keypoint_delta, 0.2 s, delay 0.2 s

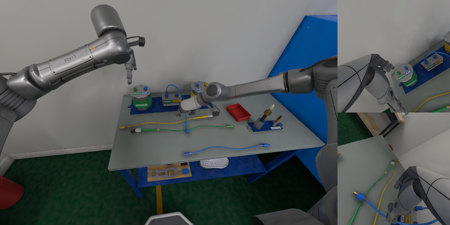R 91 528 496, -4 94 35, -100 -1 -10, 27, tips 15 21 122, 17 81 123, 7 47 80, -11 43 72. L -166 290 531, 0 100 0, 13 0 -99, 104, tips 9 10 133, 25 -112 135, 6 -113 135, -11 -113 131. Base. Camera 641, 0 71 70, 100 0 0

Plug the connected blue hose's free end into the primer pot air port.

R517536502502514442511515442t500500500i500500500m500500500r500500500 L500500500 B500500500
